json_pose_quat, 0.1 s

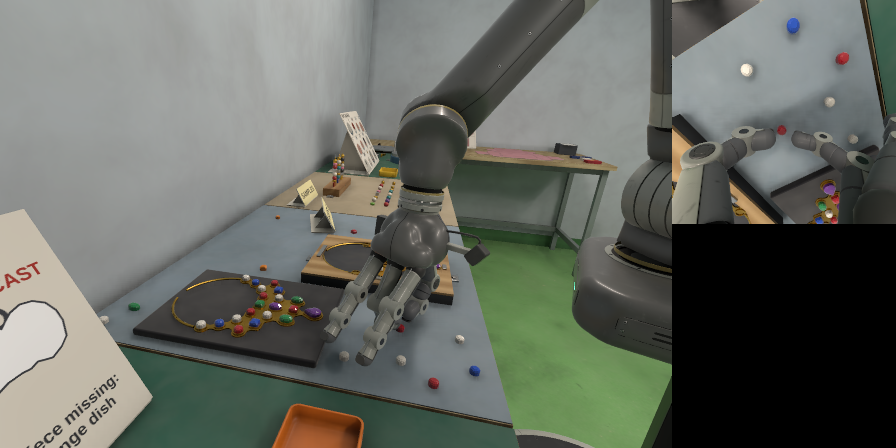R 381 285 817, 1 8 -100, 19 98 8, 18, tips 0 -22 158, 30 124 157, 0 19 161, -30 124 157. Base. Camera 217 746 1134, 50 -80 -33, -84 -54 5
{"arm": {"position": [0.381, 0.285, 0.817], "rotation": [0.003, 0.095, 0.995, 0.042], "gripper": 0.018, "thumb": [0.000, -0.022, 0.158], "index": [0.030, 0.124, 0.157], "middle": [0.000, 0.019, 0.161], "ring": [-0.030, 0.124, 0.157]}, "base": [0.000, 0.000, 0.000]}

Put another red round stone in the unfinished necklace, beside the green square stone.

{"arm": {"position": [0.381, 0.285, 0.808], "gripper": 0.010, "thumb": [0.000, -0.020, 0.157], "index": [0.030, 0.125, 0.156], "middle": [0.000, 0.014, 0.160]}, "base": [0.000, 0.000, 0.001]}
